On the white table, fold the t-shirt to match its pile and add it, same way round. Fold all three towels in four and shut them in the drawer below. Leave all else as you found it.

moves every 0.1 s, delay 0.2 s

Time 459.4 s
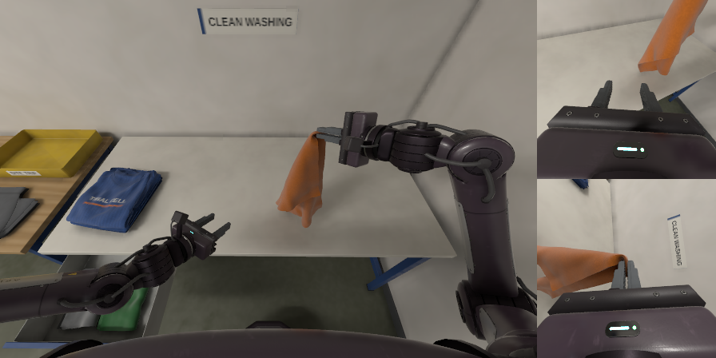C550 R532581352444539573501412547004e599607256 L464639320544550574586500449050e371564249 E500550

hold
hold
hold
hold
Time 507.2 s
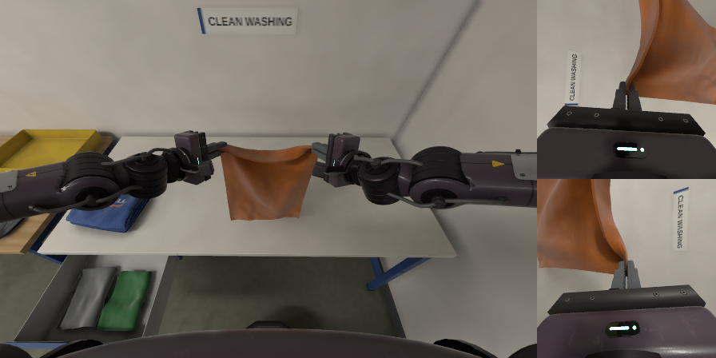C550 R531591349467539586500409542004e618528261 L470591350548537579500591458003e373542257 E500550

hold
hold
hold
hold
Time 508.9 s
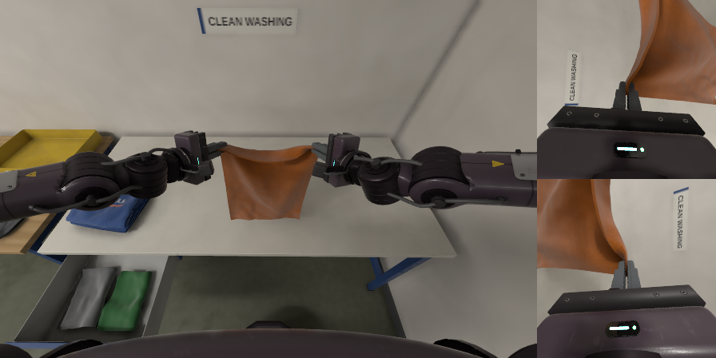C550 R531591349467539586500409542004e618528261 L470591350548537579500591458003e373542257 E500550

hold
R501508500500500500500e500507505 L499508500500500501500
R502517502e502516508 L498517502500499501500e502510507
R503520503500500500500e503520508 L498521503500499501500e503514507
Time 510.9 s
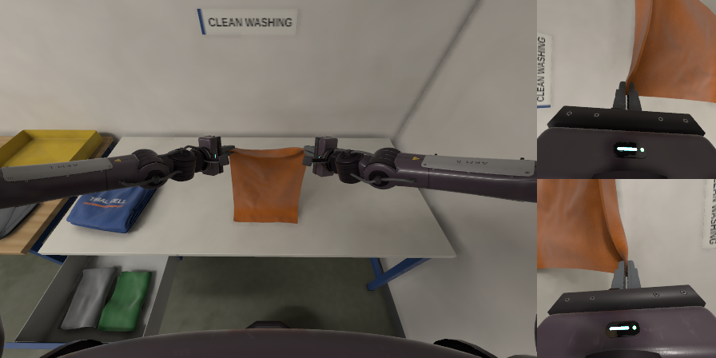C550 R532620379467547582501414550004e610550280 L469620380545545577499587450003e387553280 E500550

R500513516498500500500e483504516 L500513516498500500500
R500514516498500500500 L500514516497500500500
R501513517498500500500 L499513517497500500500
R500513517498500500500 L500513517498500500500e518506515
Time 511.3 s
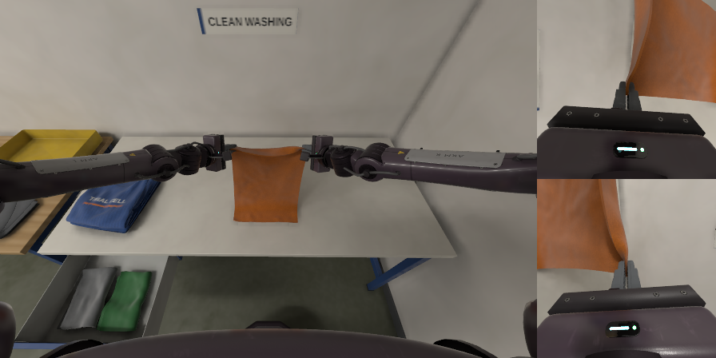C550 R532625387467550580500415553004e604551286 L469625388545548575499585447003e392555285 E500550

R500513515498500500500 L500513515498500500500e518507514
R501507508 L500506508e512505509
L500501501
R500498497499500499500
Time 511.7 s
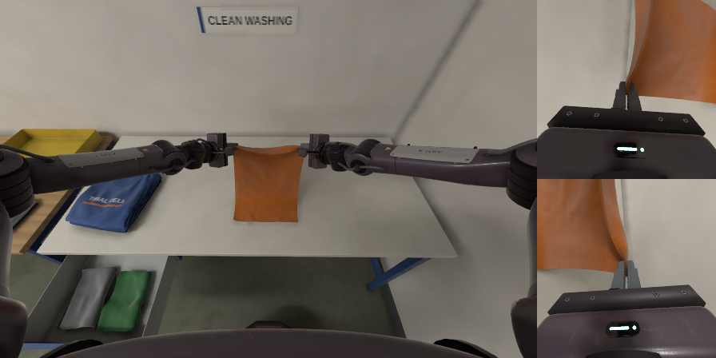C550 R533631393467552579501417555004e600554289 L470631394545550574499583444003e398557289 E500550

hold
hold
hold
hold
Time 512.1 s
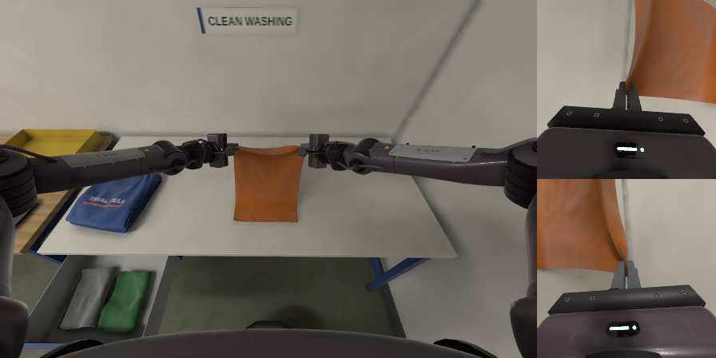C550 R533630393467553578500417556004e599553290 L470630395545550574499583445003e398557290 E500550

R501500500
L500499499
hold
R500499498
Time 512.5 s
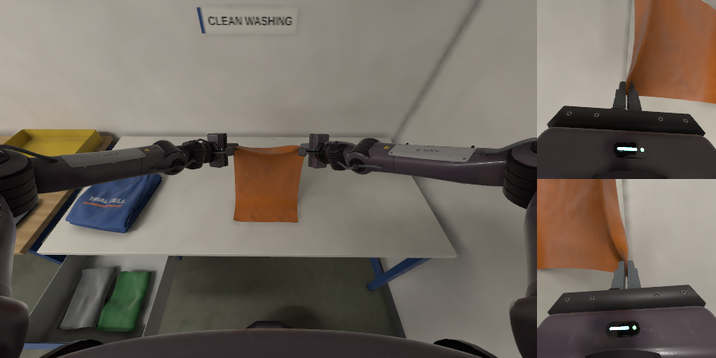C550 R533631393467553578500417556004e599553289 L469631395545550574499583444003e398557290 E500550

hold
hold
hold
hold
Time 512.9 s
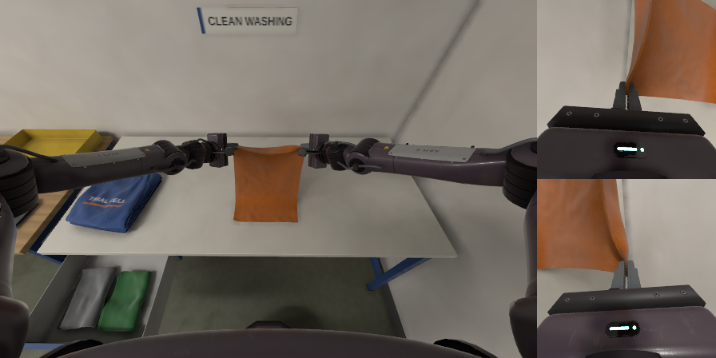C550 R533631393467553578500417556004e599554289 L469631395545550574499583444003e398558290 E500550

hold
hold
hold
hold
hold
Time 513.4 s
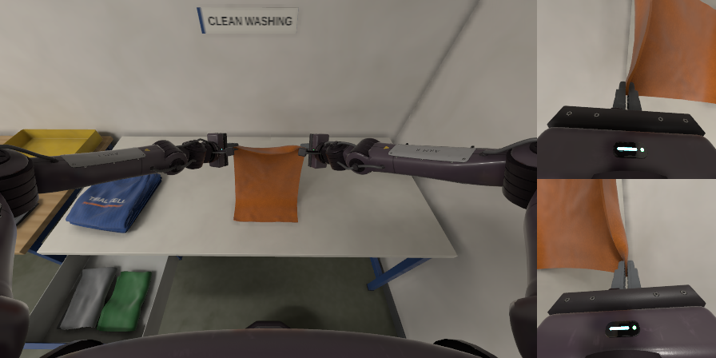C550 R533631393467553578500417556004e599554289 L470631395545550574499583444003e398558290 E500550

hold
L500499498
R500499497 L500499496 B502500500
R500499495 L500499495 B503500500
R500499495 L499499495 B504500500
R500500494 L499500494 B505500500
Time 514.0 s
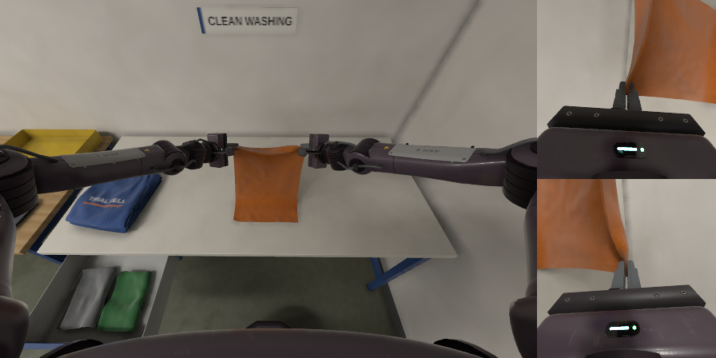C550 R533630393467553578500417556004e600554290 L470631394545550574499583445003e398558290 E500550

R500499492 L500499492 B507500499
R500499491 L501499491 B508501499
R501499490 L501499490 B509501500
R500500488 L499499489 B509500500
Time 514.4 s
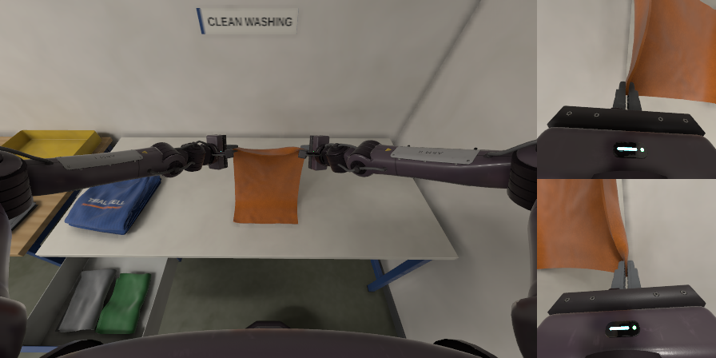C550 R533630391467552579500417556004e601553289 L469631392545550574499583445003e396557289 E500550

R500499487 L499499487 B510500500
R501499487 L501499486 B512501499
R500499486 L501499486 B513501499
R499500486 L500500486 B513500499
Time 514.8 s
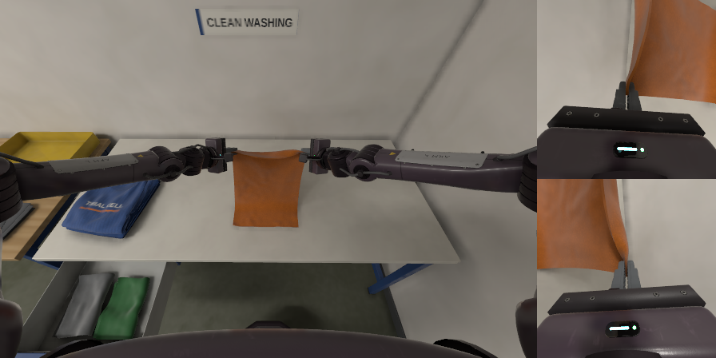C550 R533630386467552578500417556004e604553286 L470631387545550574499583444003e393557287 E500550

R500500486 L499500485499500500500 B514500500
R501499484e505498498 L500499483e496498496 B515501500
R500499483500499500500e505498497 L501499483e497498497 B515501499
R500499483e504499496 L500499483e496499496 B515501499
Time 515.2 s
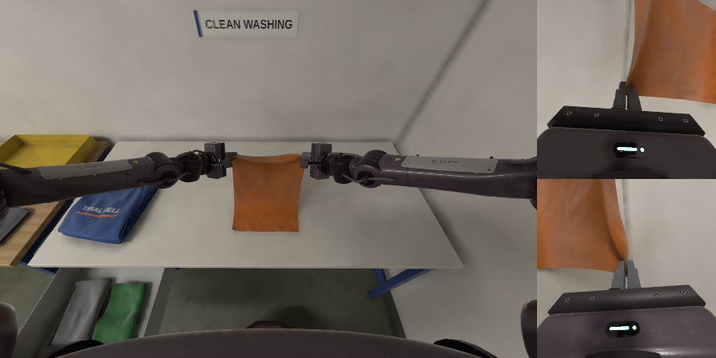C550 R533631380467553578500417556004e607553284 L469631381545550574499583444003e390556284 E500550

R500500482e504499496 L500499482e495498495 B516501499
R500499482 L500499482 B516500499
R500499483 L500500482 B517500499
R501500483 L500499482 B517501500
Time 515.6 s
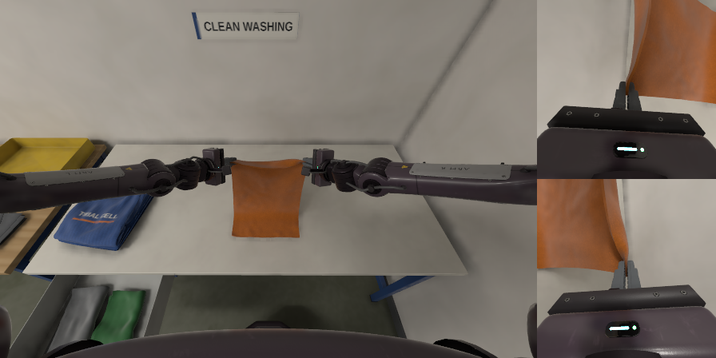C550 R533631373466553578500417556004e610552281 L469631374545550574499583444003e387555281 E500550

R500500482 L500499482 B517501499
R500500482 L500500482500499500500 B516501499
R500499481 L501500481 B516501499
R501499482 L500499482 B516501500
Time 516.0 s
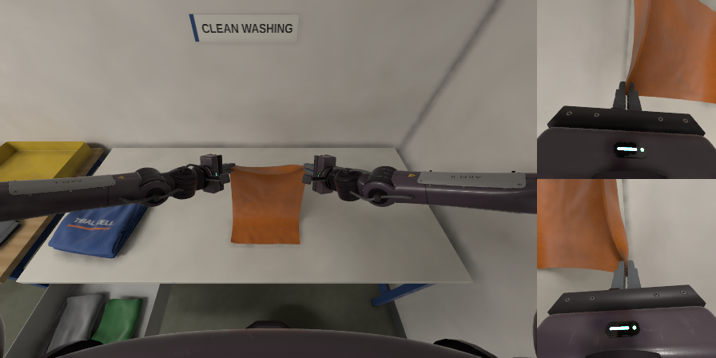C550 R533631365466553578500417556004e613552277 L469631365545550574500583444003e384556276 E500550

R500499483e503498496 L500499483 B516500499
R500500484e503499498 L500500483 B516500499
R500500484e503500496 L501500484 B515501499
R501500484 L500499485 B514501500
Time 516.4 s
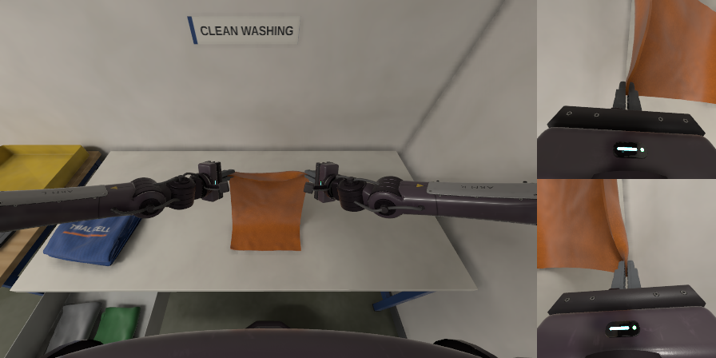C550 R533630359467552578500417556004e616552275 L469631359544550574500583444003e381556274 E500550

R500499485 L500499484 B514500500
R500499485500499500500 L500499484 B513500499
R501500486 L500499487 B512501499
R500499487 L501500487e500498500 B511501499
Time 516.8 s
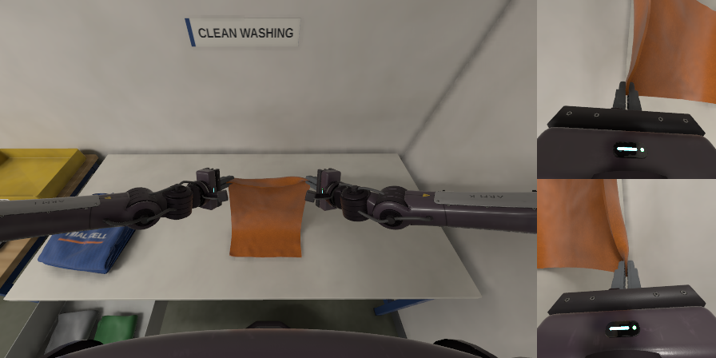C550 R533631352466552578500417556004e618553271 L469631353544550574500583444003e379557270 E500550

R499499489 L500500488e500498500 B511500500
R500500490 L500499490 B510500500
R501500491 L500500491 B508501500
R500499491 L500499491 B507501499
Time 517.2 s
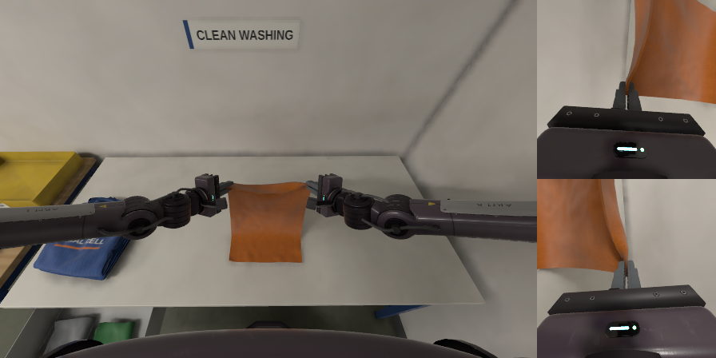C550 R533631347466552578500417556004e619553269 L469631347544550574500583444003e378556268 E500550

R500499491 L500499491 B506500499
R500499493 L500499493 B505500500
R501500495 L500499495 B504500500
hold
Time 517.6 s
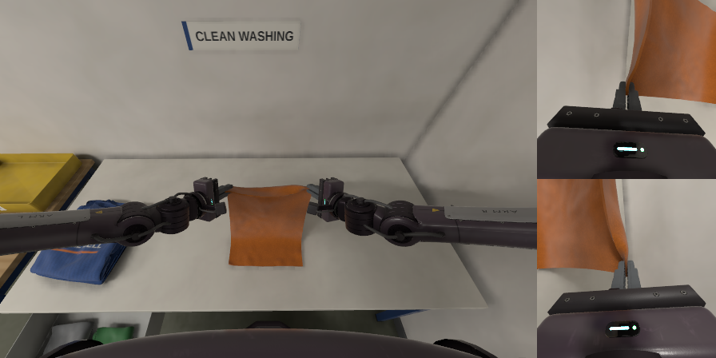C550 R533631344466553578500417556004e620554267 L469631345544550574500583444003e377557266 E500550

R500499498 L500500498 B501500500
hold
hold
hold
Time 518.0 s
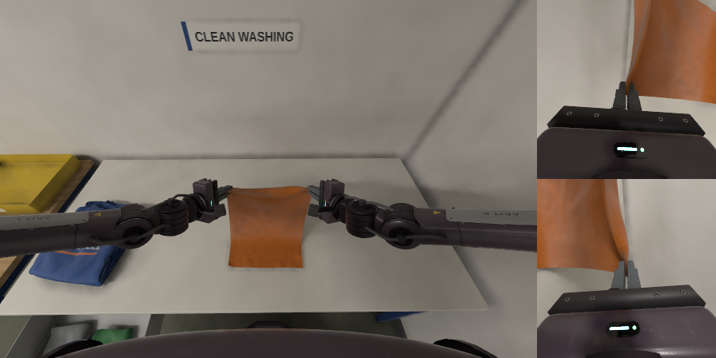C550 R533631343466552578500417556004e620554266 L469631344544550574500583444003e377557266 E500550

R500500499
hold
hold
hold
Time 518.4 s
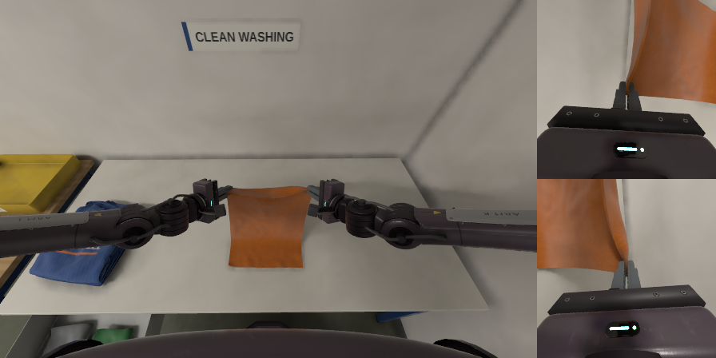C550 R533631344466552578500417556004e620554267 L469631344544550574500583444003e377557266 E500550

hold
R497507508497500500500e495506508 L497507508497500500500e503505504
R494516518495500500500e490513514 L494516517495500500500e505506509
R493520523494500500500e488514517 L493520522494500500500e509506514
R493520523493500500500 L493519523494500500500e509502515
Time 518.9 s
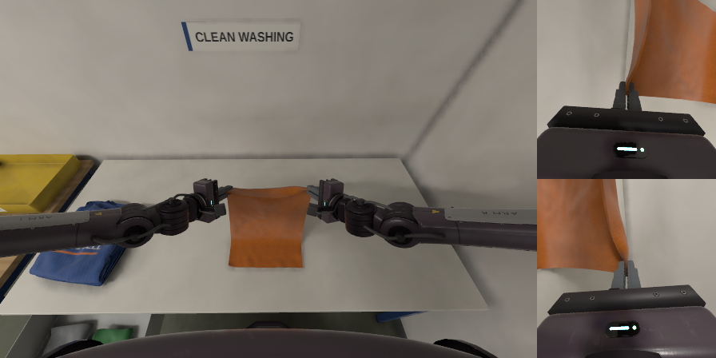C550 R532633347466554577500418558004e618557270 L468633347544552573500581442003e378559268 E500550

R493518521493500500500 L493519520493499501500
R494518519494500500500 L493518519494499501500
R496519517495500499500 L496518518495500500500
R499520517495500499500 L499520517495500500500
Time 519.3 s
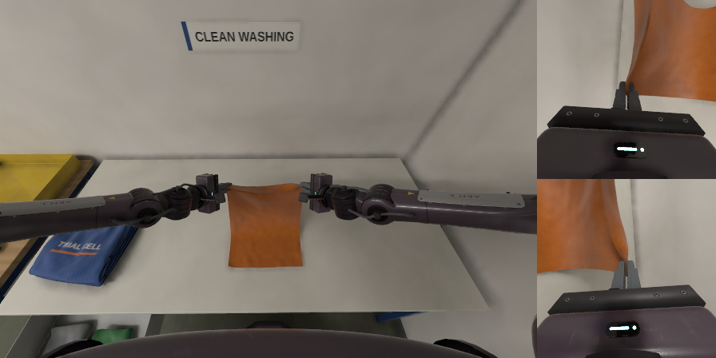C550 R529642356466561571500424565004e612560277 L466642356544559568500576434003e382560273 E500550

R500521518495500500500 L500521517495500500500
R501521519495500500500 L500521518495500500500
R501522518495500500500 L500522518495500500500
R500521515496500500500 L500521515496500500500
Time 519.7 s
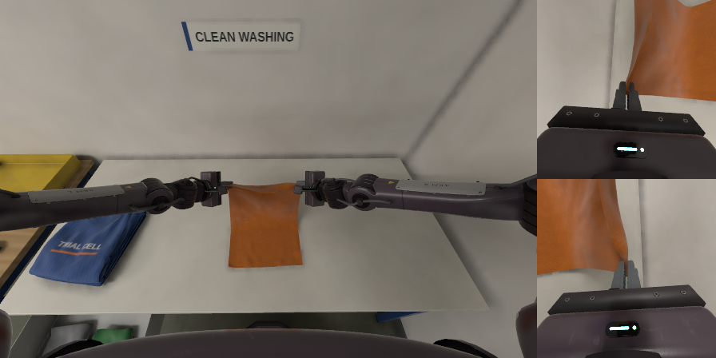C550 R528652365466567566500429571004e605564284 L465652365544564563500570429003e388563281 E500550

R500515500497500500500e490504507 L500515500497500500500
R501509484497500500500 L500509484497500501500e501500501
R501506477498500500500 L500507476e498499498
R501507476498500500500 L500507476498500500500
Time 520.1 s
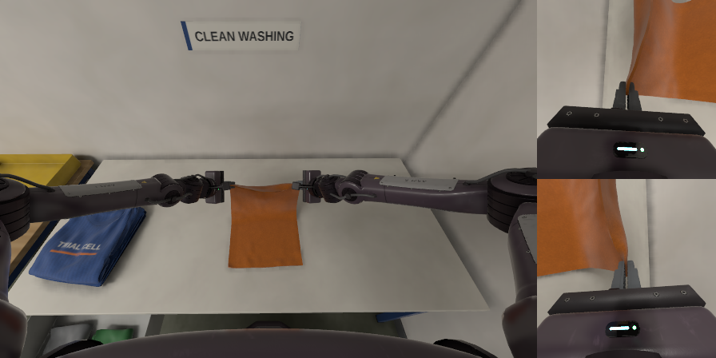C550 R528661367466571562500434575004e602566285 L465661367544568559500566425003e392566282 E500550

R500512476 L500512477
R500517476 L500516477
R500519476 L500518476
R500518475 L500518475
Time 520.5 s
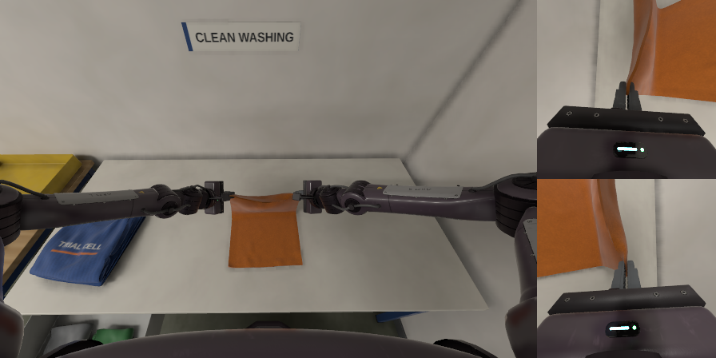C550 R528666358466572561500435576004e604569284 L465666358544569558500564423003e390568281 E500550

R501517475 L501518474
R501517475 L501517475e501509498
R501518475e498509498 L500517475e500510496
R501518476e500513495 L500518475e499516491
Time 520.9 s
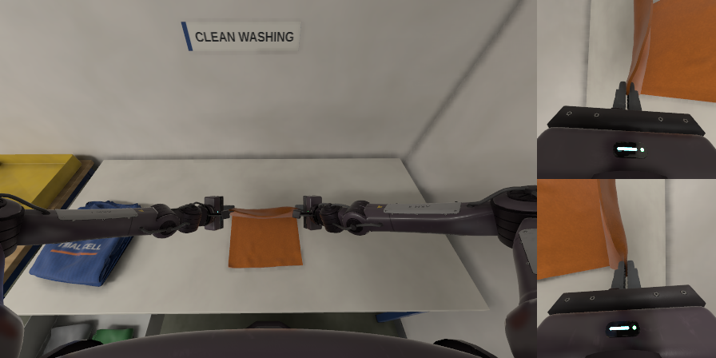C550 R528673348466572561500436576004e605573281 L465673348544569558500564423003e389572278 E500550

R500519476e501518491 L500519477
R500519477 L500519478501500500500
R500519479501500500500 L501519479
R500520479 L501520479501500500500
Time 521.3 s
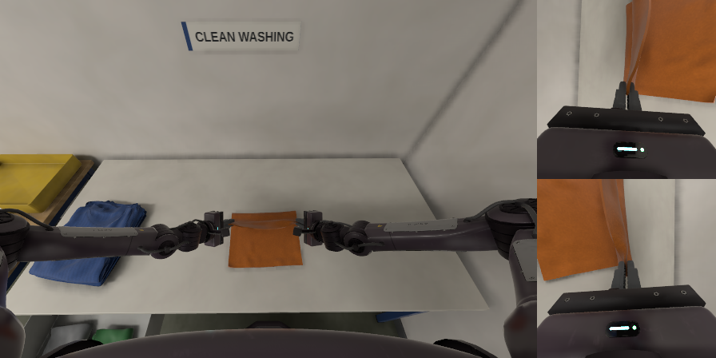C550 R528681338466572561500436576004e606579278 L465681338544569558500565424003e388578275 E500550

R500520479501500500500e497519490 L500520479
R501520479501500500500e498520488 L500519479501500500500e504517492
R501519478502500500500 L501519479e503520488
R500518480 L500518480501500500500e504517491
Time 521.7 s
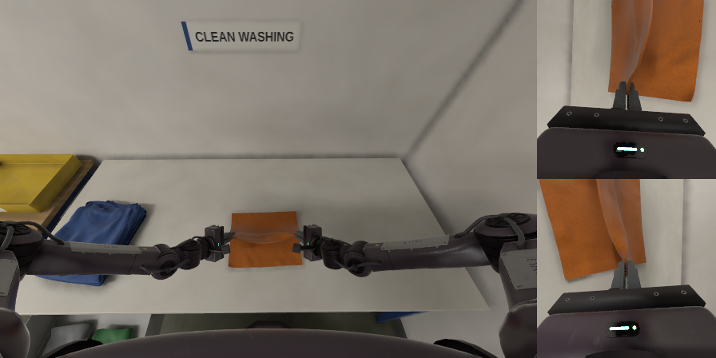C550 R528691329466571562500434576004e604587274 L465691329544568559500566425003e390585272 E500550

R500511487 L500511487
hold
hold
hold
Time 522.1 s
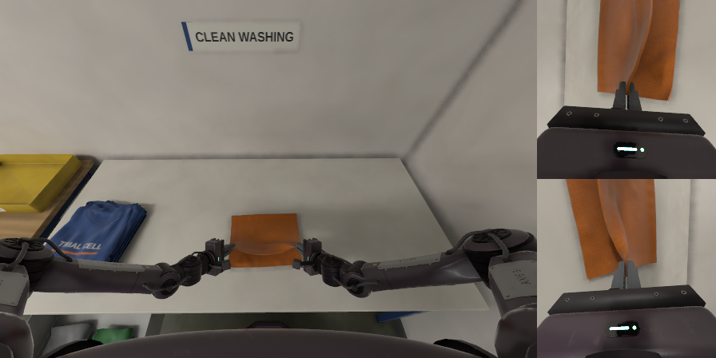C550 R528697323466570563500433574004e603591273 L465697323544567560500567426003e391589270 E500550

hold
hold
hold
R501504496 L500506494499500500500
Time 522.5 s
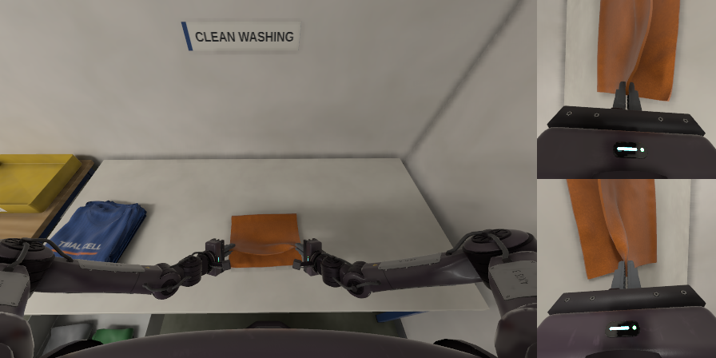C550 R528697323466570563500433574004e603591273 L465697323544567560500567425003e391589270 E500550

R501508493 L501512490498500500500
R501509491 L502514489497500500500
R501509491e498509494 L501513489497500500500
R500509491e498510492 L501513488497500500500
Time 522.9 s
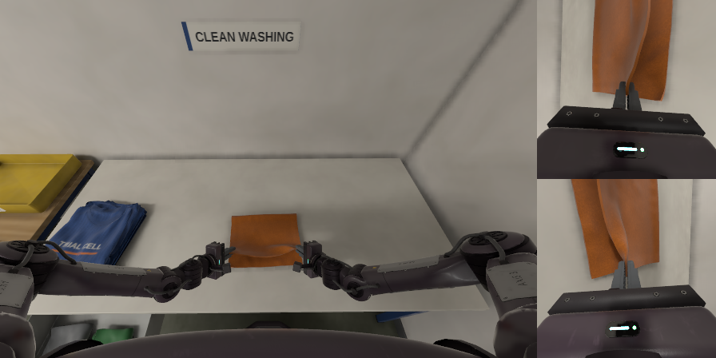C550 R529700321466570563500433574004e602593272 L465702320544569558500564423003e392592269 E500550

R501508492500500500528e498508493 L501512490497500500517
R500504495e499505496 L501507494
L500502497
hold
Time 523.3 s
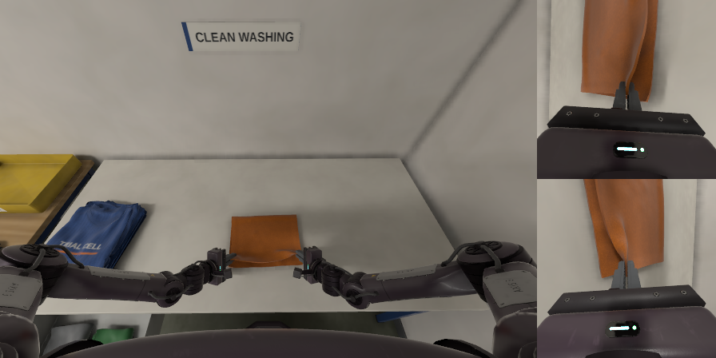C550 R528703318466570563500433574004e601596269 L466706317544570556500562422003e394594269 E500550

hold
hold
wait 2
L500498499
hold
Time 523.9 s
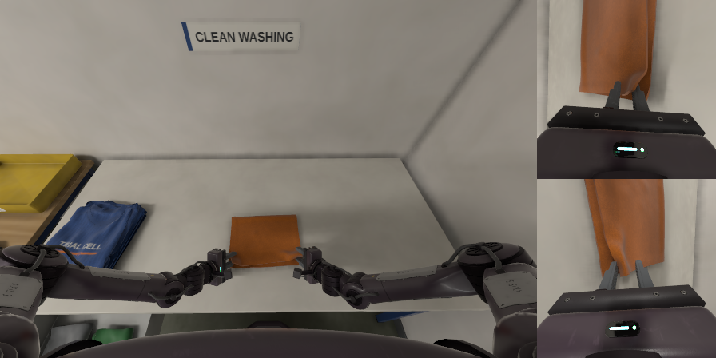C550 R529703318466570563500433574032e602596269 L466706316544571556500562421020e394594269 E500550

hold
hold
R501500493 L499499493
R501499488 L499498486
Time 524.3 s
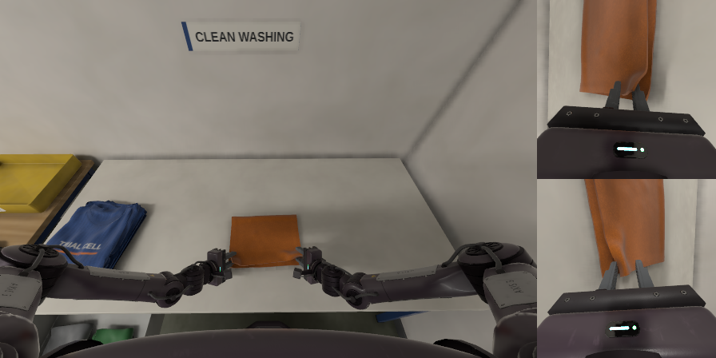C550 R529703318466570563500433574032e602596269 L466706316544571556500562421020e393594269 E500550

R501499486 L498497482
R501499487 L499496482
R502499486 L498497483
R502497487500500500516 L499496484500500500528
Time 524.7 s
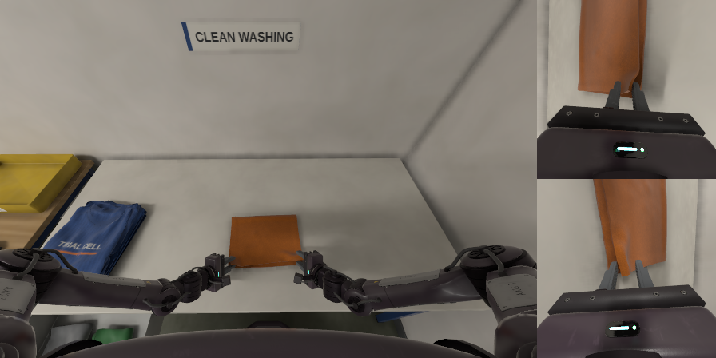C550 R529703313466570563500433574032e603596267 L465705310544571556500562421020e391594266 E500550

R501489491 L500488489
R501479495 L500480495
R501474497e512485501 L500476497
R501473497e511484501 L500475496
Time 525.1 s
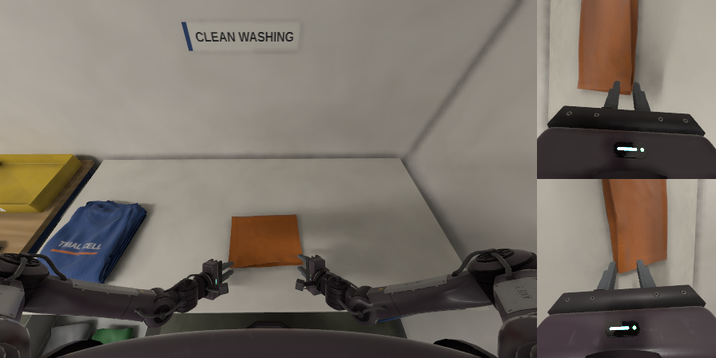C550 R530697309466570563500433575048e606594266 L464699305544571555500562421044e388591264 E500550

R501473497 L500475496
R500476496 L500478496
R500485498 L501486498
hold
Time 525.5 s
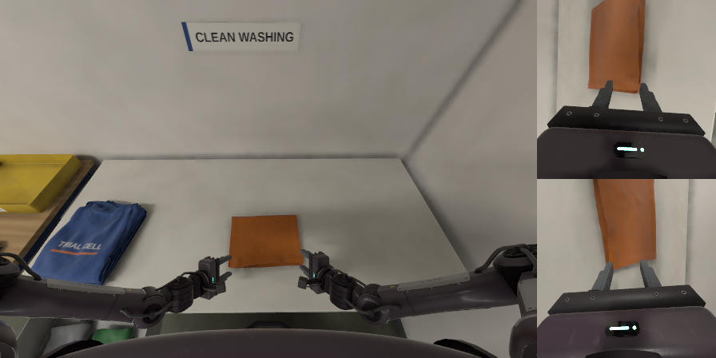C550 R530687308466570563500433575048e611587265 L464690304544571555500562421048e382585262 E500550

hold
hold
L500499499
R500499498
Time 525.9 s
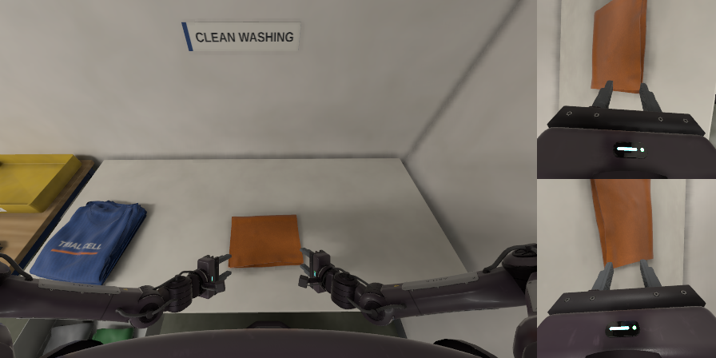C550 R530686309466570563500433575048e612587264 L465689304544571555500562421048e382584262 E500550

Re502501501 Le498501500
Re503503500 Le497503499
Re505505499 L500499499e495504498
R501498500e506505498 Le495504497
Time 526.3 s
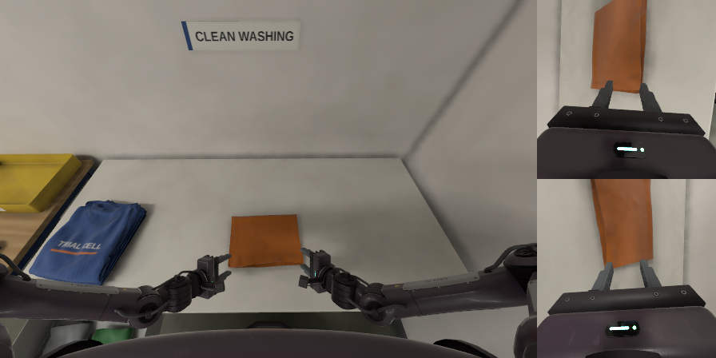C550 R530684308466570563500433575048e613586264 L464687304544571555500562421048e381583261 E500550

Re506506497 L500499499e494505496
Re506507497 Le494506496
Re507509497 Le493507495
Re508509496 Le492508493
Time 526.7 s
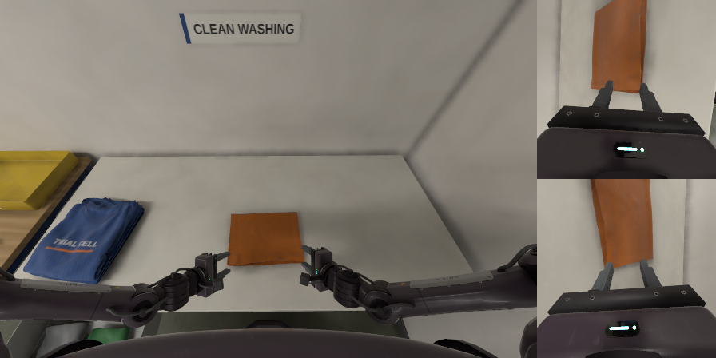C550 R530678308466570563500433575048e615582263 L464680304544571556500562421048e379579260 E500550

R500499499e508510495 Le492508492
Re507510494 Le493508492
Re506510495 Le494508493
Re506509495 Le494509492
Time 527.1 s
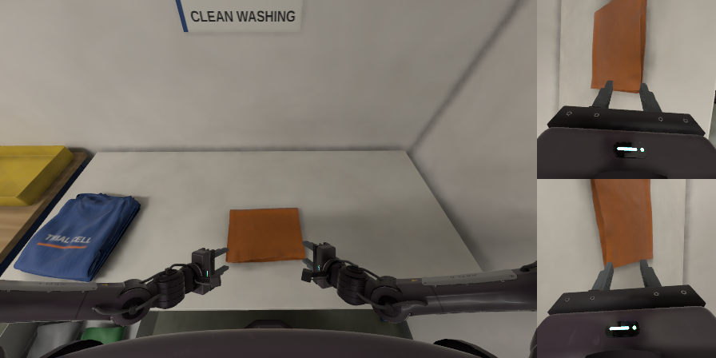C550 R530668308466570563500433575048e619577260 L464671304544571555500562421048e375573256 E500550

Re506510494 Le494509492
Re506510494 Le495509492
R500500499e505509494 L500500499e495509492
Re504508495 Le496507493
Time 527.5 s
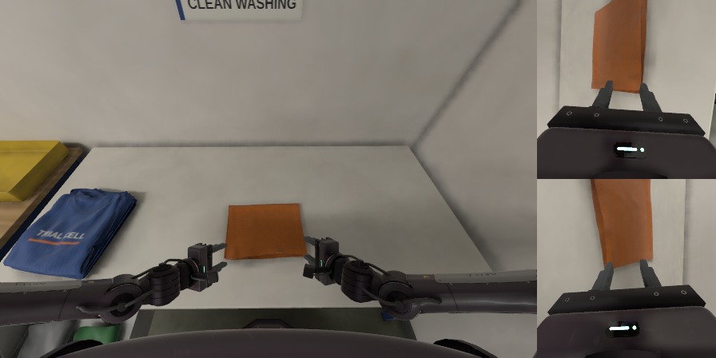C550 R530659309466570563500433575048e622572258 L464662304544571555500562421048e372568252 E500550

Re503507496 L500500499e497506495
Le498505496
R500500499
Re500503499 Le500503499
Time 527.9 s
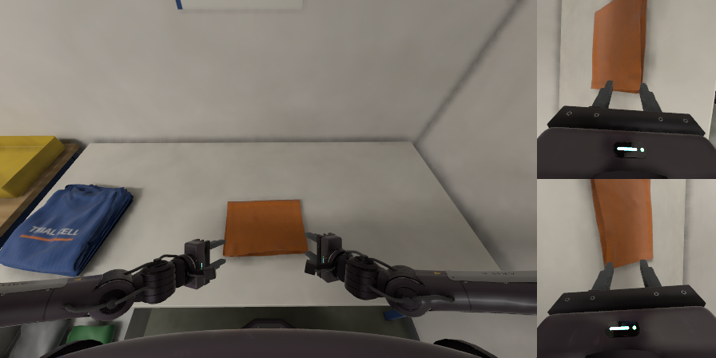C550 R530653309466570563500433575048e623569256 L464656304544571556500562421048e371565249 E500550

hold
hold
hold
hold
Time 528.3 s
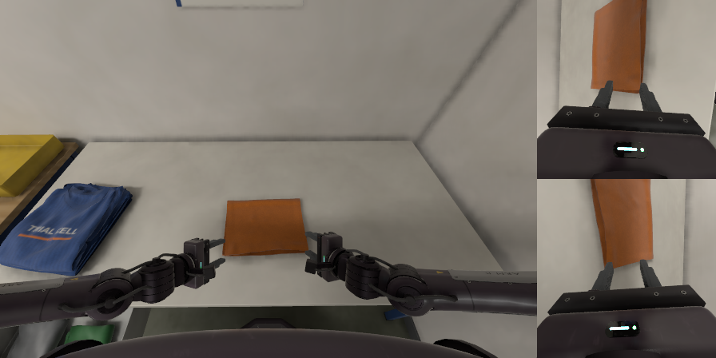C550 R530653309466570563500433574048e624569255 L464656304544571556500562421048e371565249 E500550

B501498500
B506489501
B512475502
B517464503
R507502502 B519461503
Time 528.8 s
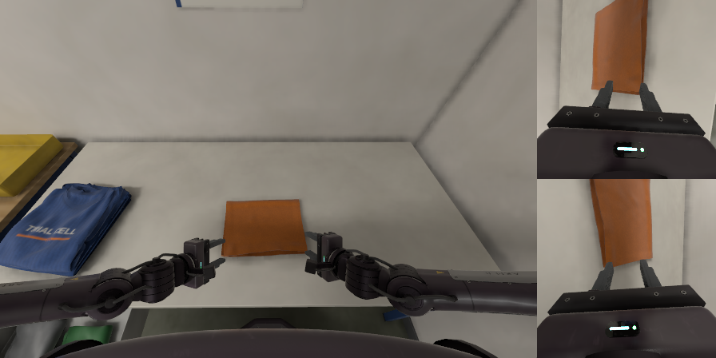C550 R531652309466570563499433574048e626569256 L466656305544570556500562421048e374565250 E500550

B517467502
B510481501
hold
R491497494501500499500
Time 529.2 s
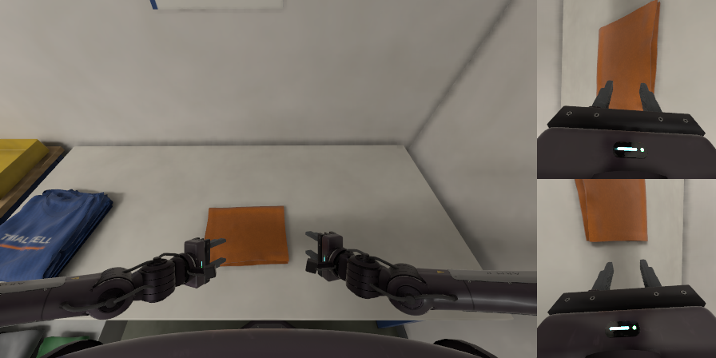C550 R528653308465570562500434575048e620569253 L463655304543571555499561421048e367565247 E500550

hold
hold
hold
hold
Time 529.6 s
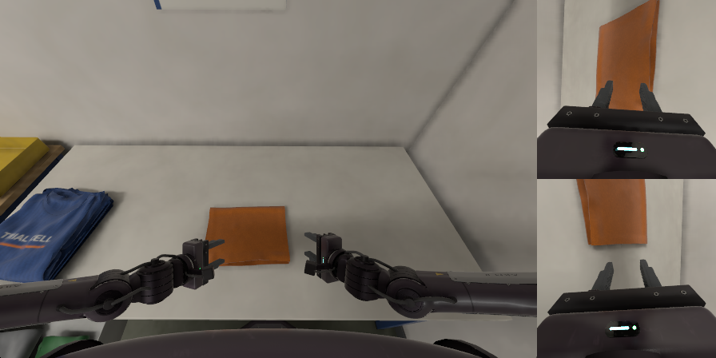C550 R530653309466570563500433574048e625570256 L465656305544570556500562421048e372565250 E500550

hold
hold
hold
hold
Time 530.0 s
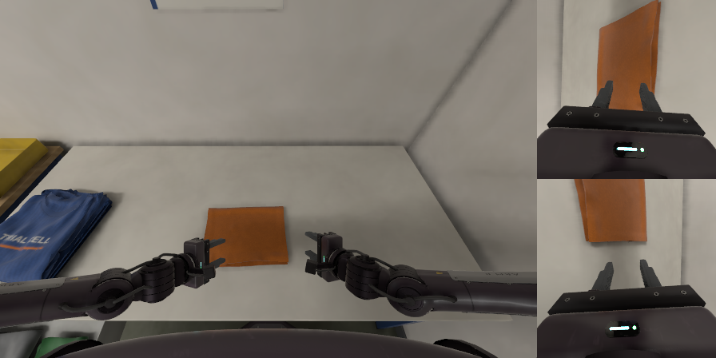C550 R530653309466570563500433574048e624569255 L464656304544571556500562421048e371565249 E500550

R499500499498506504500 L504498505498495499500
R497501499496512507500 L507496511497490498500
R496501498495514508500 L508496513496489498500
R496501498495514509500 L507496512496489498500
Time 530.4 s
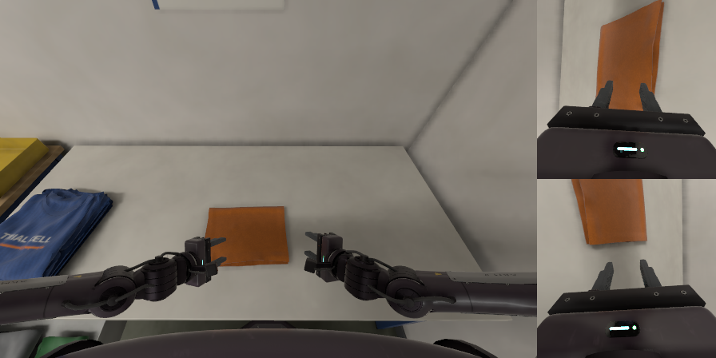C550 R529653308468570564513437576048e623571256 L466655307540572557509559420048e372566252 E500550

R495501498495514509500 L507495512496488498500
R496501497495514508500 L507496511496488498500
R496501497495514508500 L507496511496489499500
R496501498495514509500 L507496511496489499500
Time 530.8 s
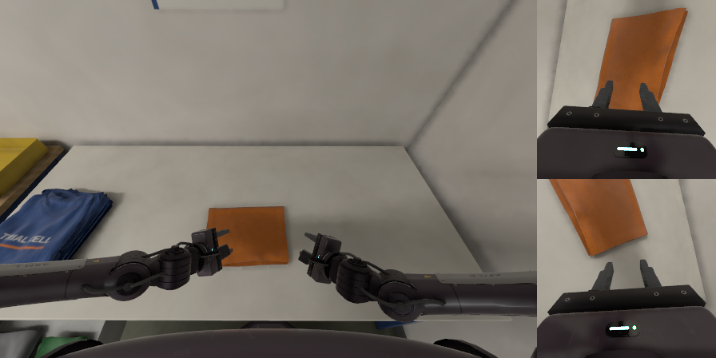C550 R527654308473571565538446575048e621575258 L469653313532574559525553419048e375569258 E500550

R496501498495514509500 L507496511496488498500
R496501497495514508500 L507497511496488498500
R496501497495514508500e494507506 L507496511496489498500
R495501498495514508500 L507496511496489498500
